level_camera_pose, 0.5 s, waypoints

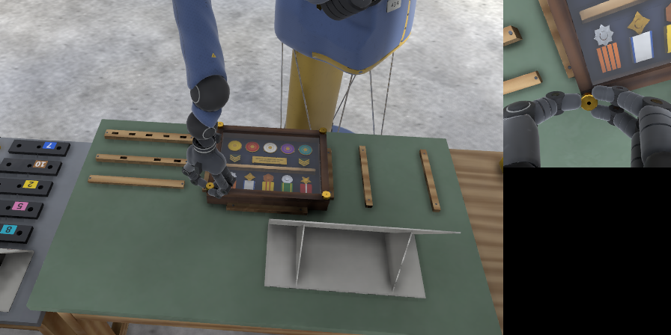R -113 1030 756, 0 100 0, 91 0 -42, 13, tips 0 -19 159, 15 16 160, -15 16 160. Base. Camera 1094, 1 78 63, 100 -1 0
R472757439500600500591500458013t500500500i500500500m500500500 B500500500

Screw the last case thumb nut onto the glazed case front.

R472757439500600500515500401000t500504498i500496499m500497498
